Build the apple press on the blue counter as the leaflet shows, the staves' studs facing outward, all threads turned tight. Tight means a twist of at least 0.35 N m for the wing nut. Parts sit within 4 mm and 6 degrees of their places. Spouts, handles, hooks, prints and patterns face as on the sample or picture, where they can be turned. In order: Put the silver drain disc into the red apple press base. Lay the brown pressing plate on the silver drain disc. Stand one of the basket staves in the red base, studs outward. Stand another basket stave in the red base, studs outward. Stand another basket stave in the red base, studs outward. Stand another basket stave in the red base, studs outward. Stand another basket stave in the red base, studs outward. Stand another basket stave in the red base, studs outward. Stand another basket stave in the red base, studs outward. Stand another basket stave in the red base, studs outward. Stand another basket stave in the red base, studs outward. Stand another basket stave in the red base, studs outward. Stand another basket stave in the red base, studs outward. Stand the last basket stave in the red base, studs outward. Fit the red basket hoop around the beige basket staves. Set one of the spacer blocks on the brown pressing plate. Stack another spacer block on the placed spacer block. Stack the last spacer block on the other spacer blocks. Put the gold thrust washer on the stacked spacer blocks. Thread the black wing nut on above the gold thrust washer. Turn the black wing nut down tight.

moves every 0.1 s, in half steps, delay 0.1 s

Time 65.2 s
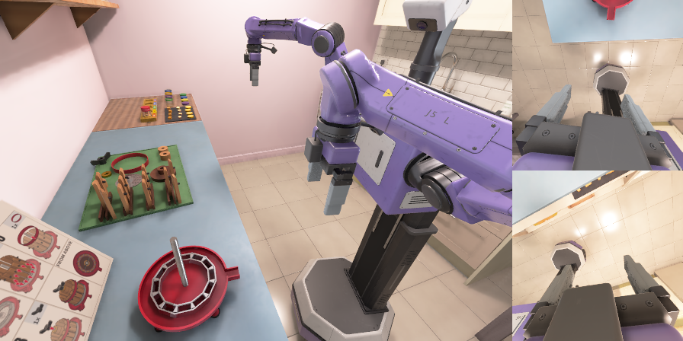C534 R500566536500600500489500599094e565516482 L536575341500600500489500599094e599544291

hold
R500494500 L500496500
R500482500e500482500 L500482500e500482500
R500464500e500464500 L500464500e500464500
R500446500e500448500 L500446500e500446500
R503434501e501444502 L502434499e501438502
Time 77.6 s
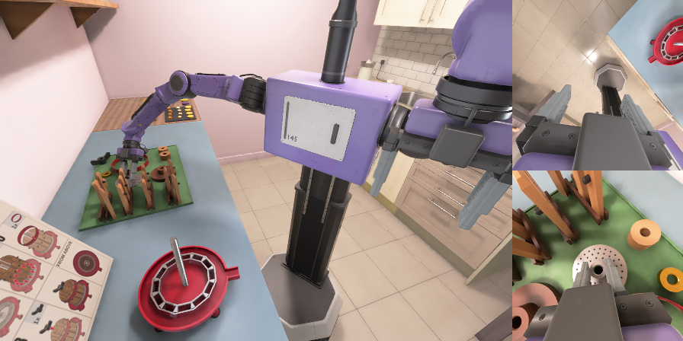C534 R366647450495577436400500507030e434553477 L556553309500600500419500559094e636521322

R504384500e504398479
R509364495500496500500
R515356489500494500500
R526362474500492500500e526384456
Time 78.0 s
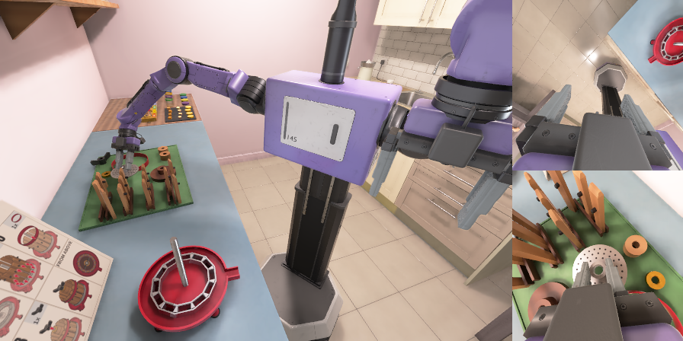C534 R366629449496577436400499506030e436535473 L556553309500600500419500559094e636521322

R537372456499492498500e531386437
R552388434499492498500e536388425
R565406415499490498500e541396417
R576430399499490498500e546408419
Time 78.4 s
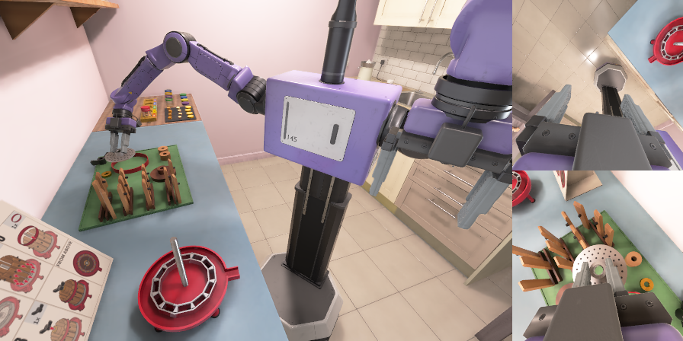C534 R371610444498577436400499503030e440520466 L556553309500600500419500559094e636521322

R584450393500490500500e549420424
R587468386499490498500e551432437
R589476385499490498500e552442445
R591482384501490497500e552450450
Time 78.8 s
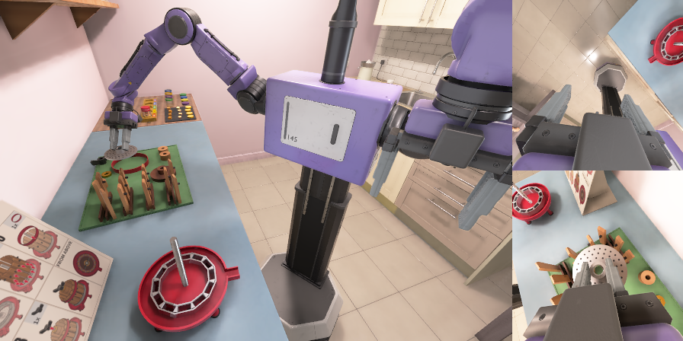C534 R385599425501577436400499497030e450503451 L556553309500600500419500559094e636521322

R591484384501490497500e553454452
R592484382500490500500e551460453
R591484384500490500500e552464454
R591484384500490500500e552468457
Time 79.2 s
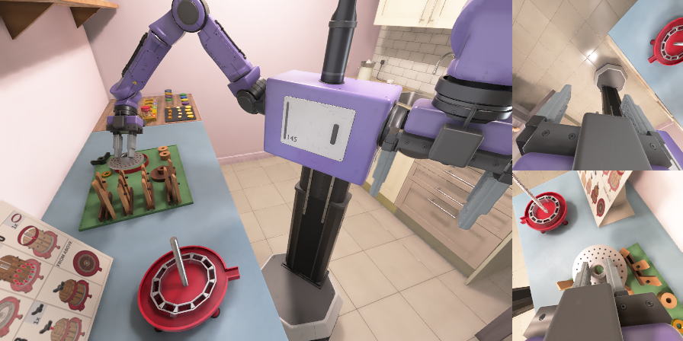C534 R398597409504577436400500493030e457498445 L556553309500600500419500559094e636521322

R590484387499490498500e551472460
R590482387499490498500e552476462
R588484388499490498500e550480463
R588482388500490500500e550482463
